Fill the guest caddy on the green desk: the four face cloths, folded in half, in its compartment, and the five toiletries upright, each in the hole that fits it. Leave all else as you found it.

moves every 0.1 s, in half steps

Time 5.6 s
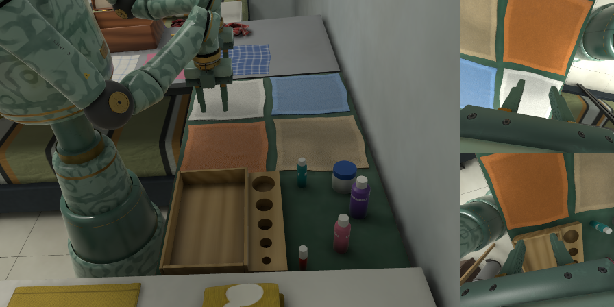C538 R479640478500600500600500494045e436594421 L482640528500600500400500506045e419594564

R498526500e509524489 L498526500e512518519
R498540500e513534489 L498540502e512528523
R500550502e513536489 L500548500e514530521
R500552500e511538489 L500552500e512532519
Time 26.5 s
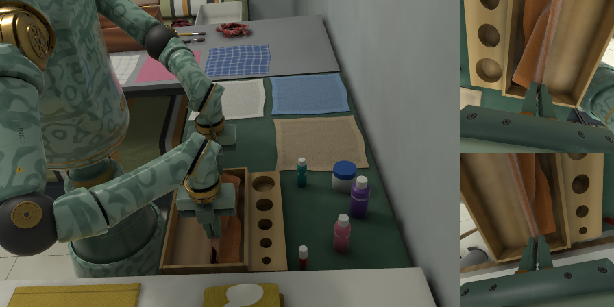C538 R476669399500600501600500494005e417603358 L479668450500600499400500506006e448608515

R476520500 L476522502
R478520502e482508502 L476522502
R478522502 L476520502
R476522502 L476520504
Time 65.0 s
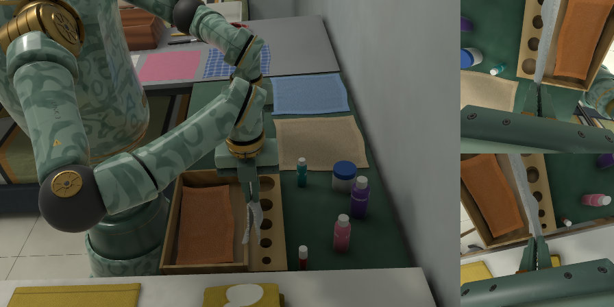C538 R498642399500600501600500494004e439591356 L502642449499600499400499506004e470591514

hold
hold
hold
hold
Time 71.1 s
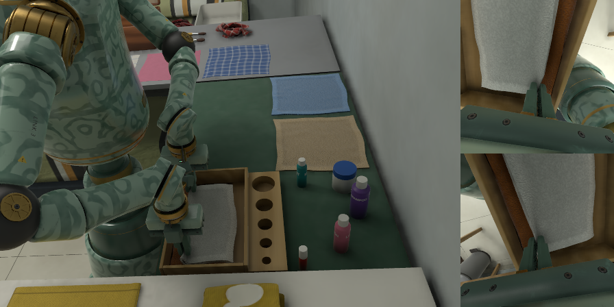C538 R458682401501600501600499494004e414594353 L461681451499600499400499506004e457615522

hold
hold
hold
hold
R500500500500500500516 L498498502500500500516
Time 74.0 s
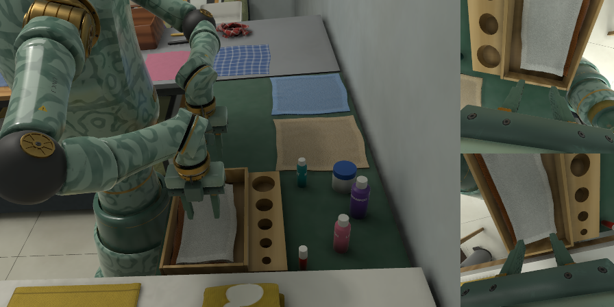C538 R473659406500600501600500493045e432574354 L476658457499600499400499506045e473604529

hold
R496500498 L496498498500500500500
L496498498
hold
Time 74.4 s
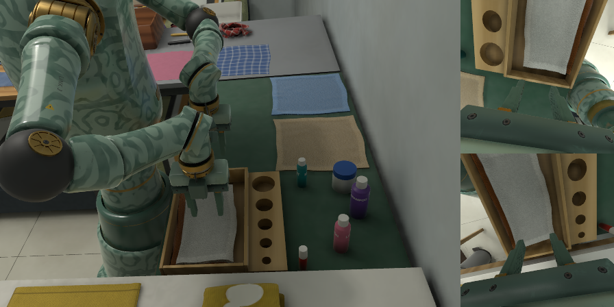C538 R474659407500600501600500493045e433574355 L477658457499600499400499507045e475604530

hold
hold
hold
hold
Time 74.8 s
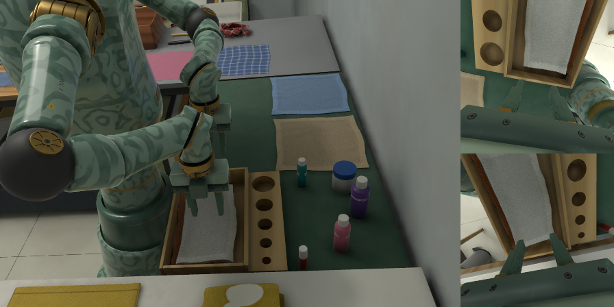C538 R474659407500600501600500493045e433574355 L477658458499600499400499506045e475604530

hold
R508496517 L508498517
R517494535 L517496537
R531490557 L531494557
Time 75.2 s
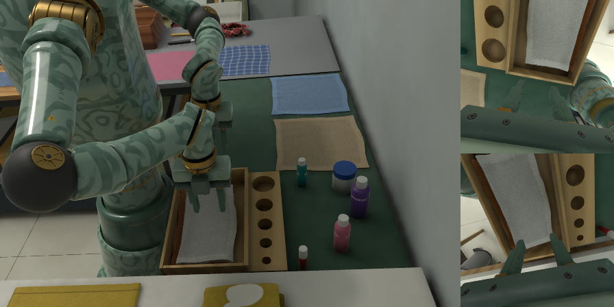C538 R476658411500600501600500493045e431583357 L479658461499600499400499506045e476604534

R541488573 L542492571
R549486578 L547492576
R551488576 L549492576
R551488574 L551492572
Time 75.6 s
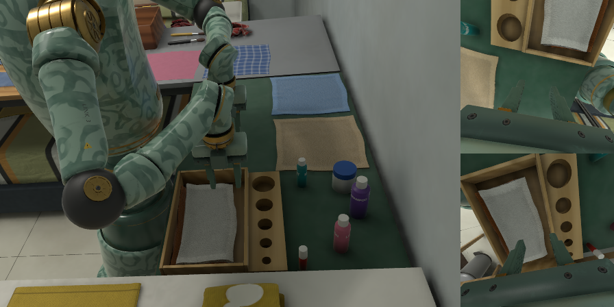C538 R484656425500600501600500494045e442604368 L487656475499600499400499506045e479603549

R552488570 L552494570e503496558
R554490568 L554494568e499498552
R556492565 L556496563
R558492561 L558498561
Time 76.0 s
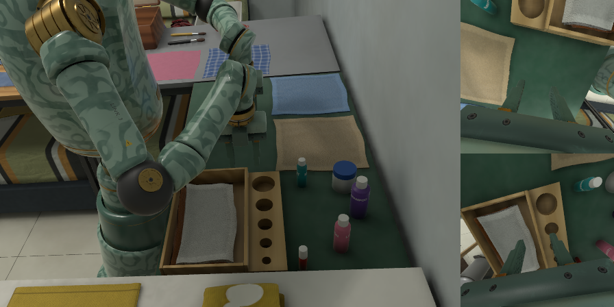C538 R495654439500600500600500494045e457611382 L498655489499600499400499507045e480602560

R559494559e558518565 L559498559
R561496557e552514566 L561498555502498500500
R563496553e548508564 L563498553
R565496549e544504564 L565500551
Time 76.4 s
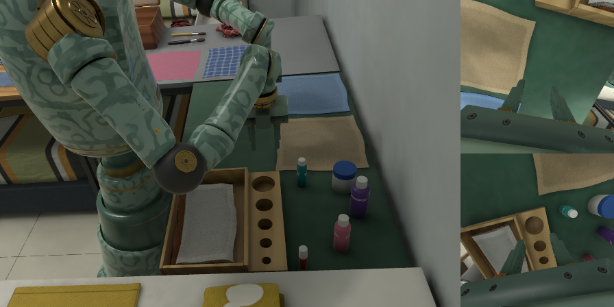C538 R508653452500600500600500494045e469614396 L511654501499600499400499506045e480600567

R565498549e542504567 L565502549500500500500
R568500546e540500567 L568502546
R572500544e536496569 L572502544
R576500541 L576500541
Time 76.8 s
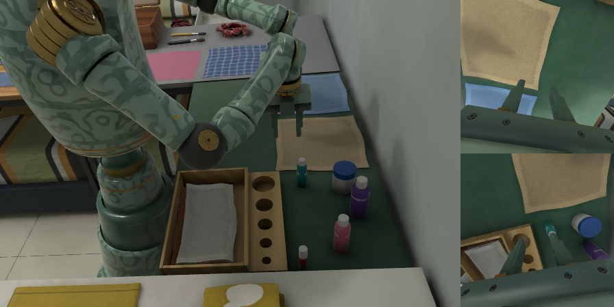C538 R523653462500600500600500494045e478614410 L526655512498600499400498506045e481598567

R578500539 L578500541
R580500537 L578502537
R579500535 L579504533
R565502526502500498500 L567502526
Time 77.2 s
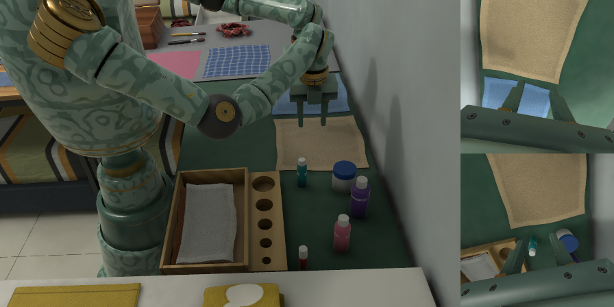C538 R540653471499600500600501494045e486608426 L542655521498600499400498506045e484594559

R548502516 L548502518
R525502508 L525498508
R508500501 L508498501
hold
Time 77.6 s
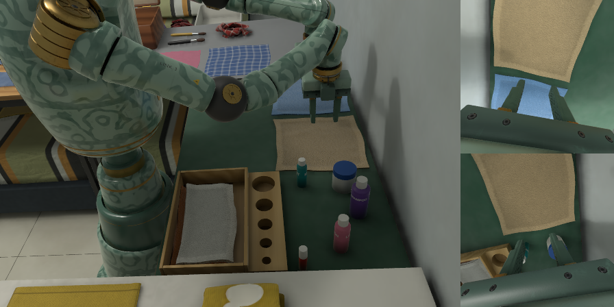C538 R548654474500600501600501494045e489604432 L551656524498600499400498506045e486590552

hold
hold
hold
R500504500 L498504500
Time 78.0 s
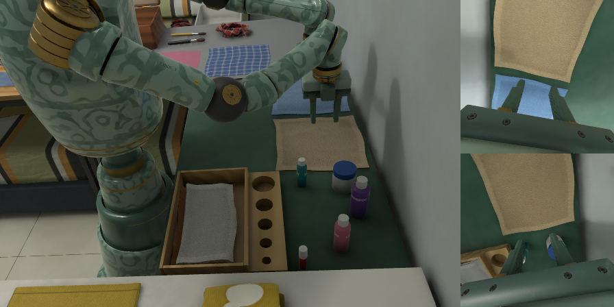C538 R548654474500600501600500494045e489604432 L551656524499600499400499506045e486590552

R500518500e502520502 L500516498e500528496
R498536500e504540498 L500534498e500556498
R498550500500500502500e506552495 L500550500500500502500e500570500
R502556500e505552493 L502556502e500570500
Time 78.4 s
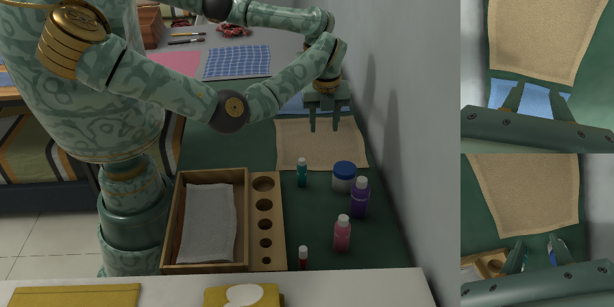C538 R548662474499600501600501494045e490611432 L551664524498600499400498506045e485599552

R500550500e507552491 L500550500e500570504
R498542500e509550489 L498542500e501568510
R498538500e509546487 L498538500e501564512
R500534500e513542485 L500536500e501564510
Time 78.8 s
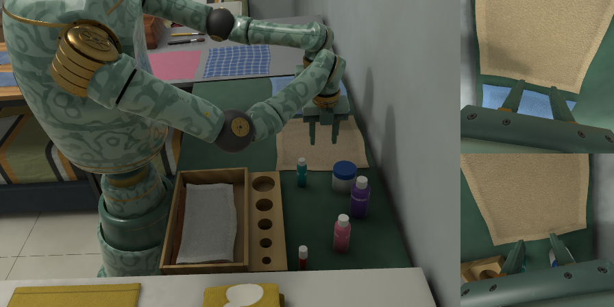C538 R548672474499600501600501494045e491622429 L551674524498600499400498506045e486614553

R500520500e515534483 L500520500500500498500e501558510
R498506500500500498500e511514487 Le498534504
hold
R498496500 L498496498
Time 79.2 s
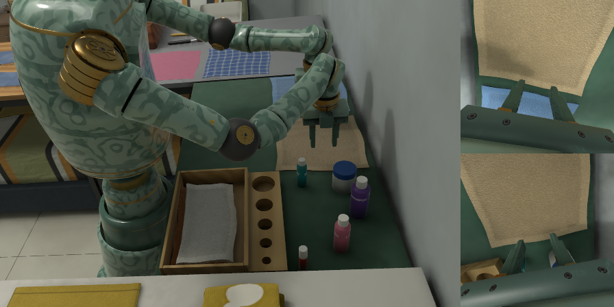C538 R548673474501600501600499494045e493626427 L551675524499600499400499506045e486622554

hold
hold
R498522498498500502500 L504508500
R496540498 L508518499502500498500
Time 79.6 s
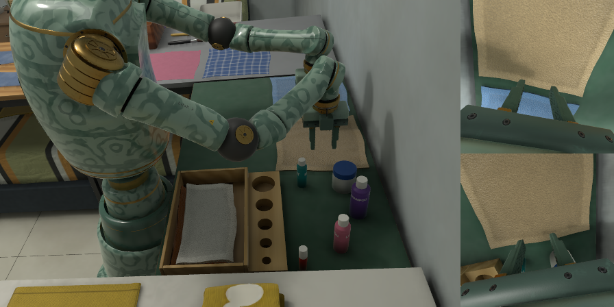C538 R548677474499600500600501494045e493626427 L552677524499600499400499506045e486621554

R496548498 L506530499
R498544498 L502536500
R498538498 L498538500
R498534500 L498534500
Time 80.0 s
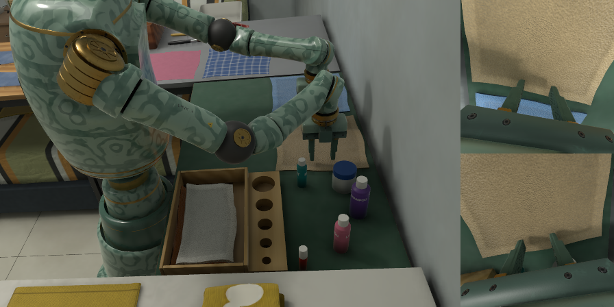C538 R548685474499600500600501494045e491629429 L552683524500600500400500506045e486621551

R498528500 L498528498
R500518500 L500518500
R500512500 L500512500
R498508500 L500508500
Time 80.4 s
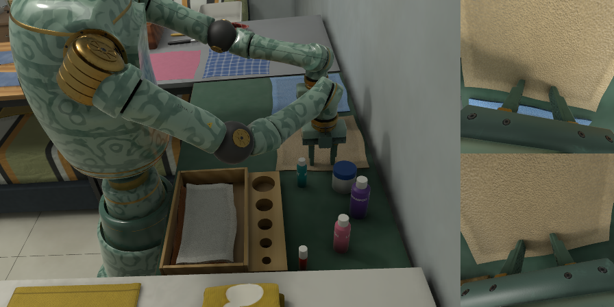C538 R548689474500600500600500494045e491630430 L552688524500600500400500506045e486621549

R498506500 L498506500
hold
hold
R498506500500500500490 L498506500500500500490
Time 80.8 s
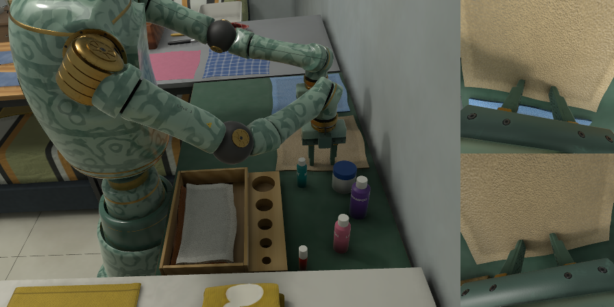C538 R548689474500600500600500494045e490630430 L552688524500600500400500506045e486621549

R498506500500500500490 L498506500500500500490
hold
R500506500500500502503 L498504500500498502503
R500506500500500502495 L498504500500498502495
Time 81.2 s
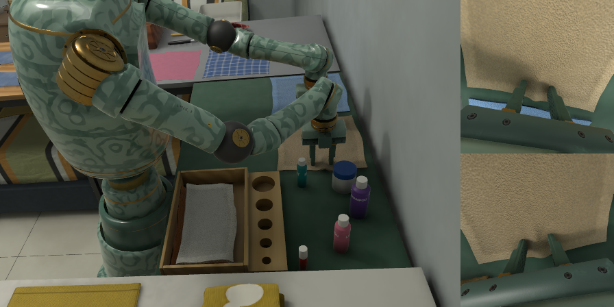C538 R548689474499600500600501494038e491630430 L552688524500600500400500506038e486621549

hold
hold
hold
R498506498500500500492 L500506502500500500493
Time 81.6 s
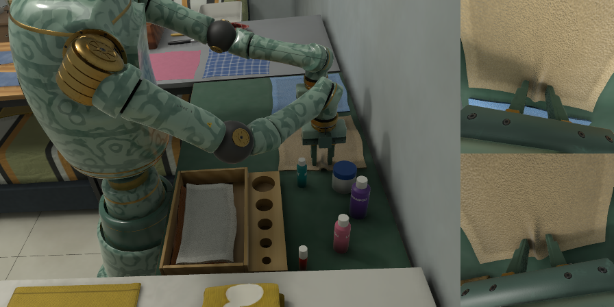C538 R548689474499600500600501494024e491630430 L552688524500600500400500505024e486621549

hold
hold
hold
R500506498500500500494 L498504502500500502493
hold
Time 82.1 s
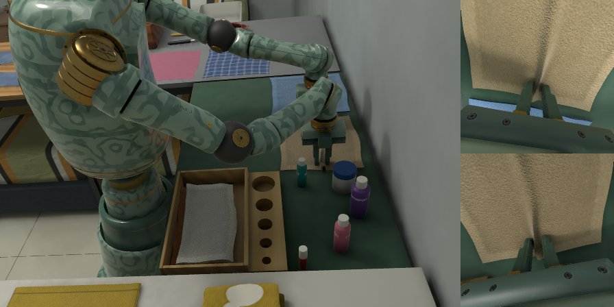C538 R548689474500600500600500495018e490630430 L552688524500600500400500506018e486621549

L498506500500500500500
hold
R498506498498500500492 L498504500500500500493
hold
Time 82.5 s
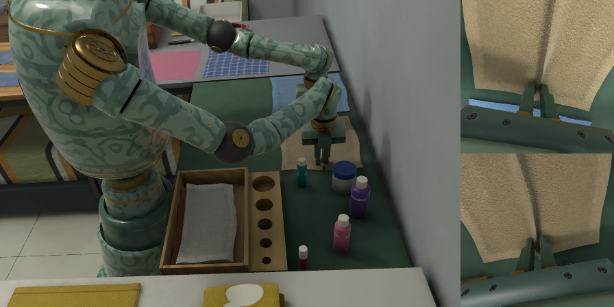C538 R548689474500600500600500495011e490630430 L553688524501600500400501506011e485621549

hold
hold
R500506498500502502496 L498506502500500502496
hold
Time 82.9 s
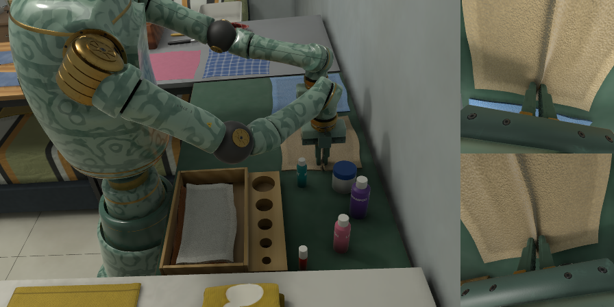C538 R548689474500600500600500494007e491630430 L553688524500600500400500506006e486621549

hold
R498506498500500500500
hold
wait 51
R498496498 L498494502
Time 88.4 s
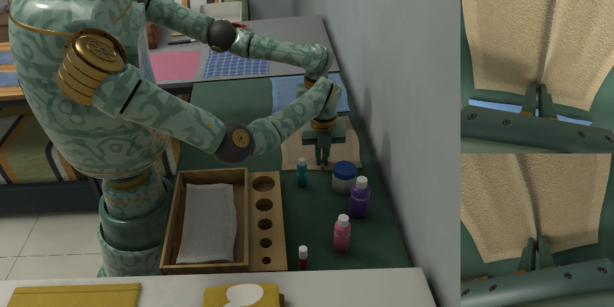C538 R548689474500600500600500494007e490630430 L553688524500600500400500506006e486621549

R500484498 L498484502
R500468500 L498468500
R498454500 L498456500500500500495
R498450500 L500450500
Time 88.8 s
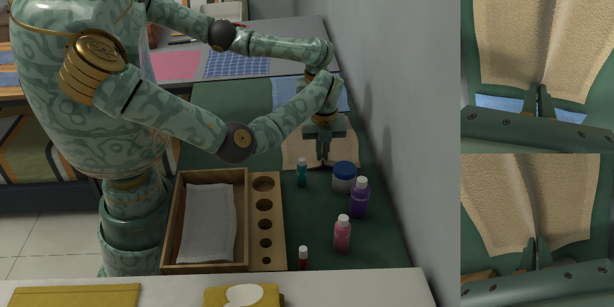C538 R548683474500600500600500494006e491629428 L552682524500600500400500506004e486622551

R500452500 L500452500
R500450498 L500452500
R498450498 L498454500
R498452500 L498452500
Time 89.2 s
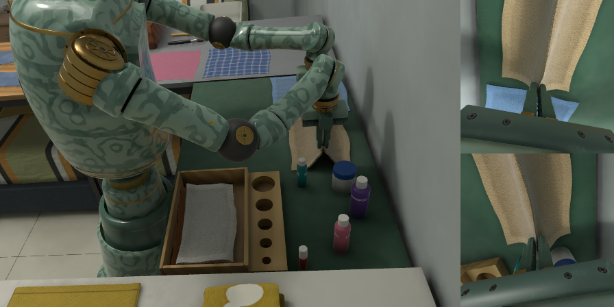C538 R548673474500600500600500494006e493626427 L552672524500600500400500506004e486620553

R500452502 L498454502
R500452500 L500454502
R498452500 L500452500
R496452498 L498452498
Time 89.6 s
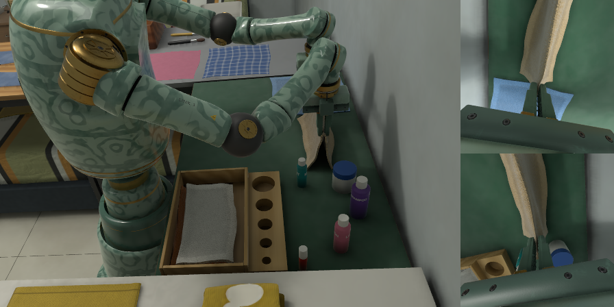C538 R548664474500600500600500494006e496621425 L552663524500600500400500506004e488618554

R496450500 L496452500
R492450501 L490450501
R488450501 L486452501
R484456499 L482458502e504490524
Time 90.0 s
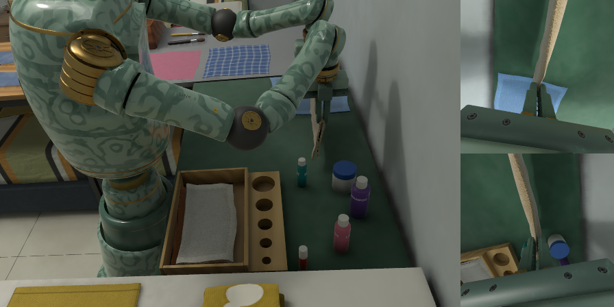C538 R546652474500600500600500494006e499616423 L551652524500600500400500506004e489616556

R480462502 L478462502e505486534
R474466502 L472466502500500500500e504482544
R466468503 L464470501e500478550
R458474502e503470470 L456474502e499476554
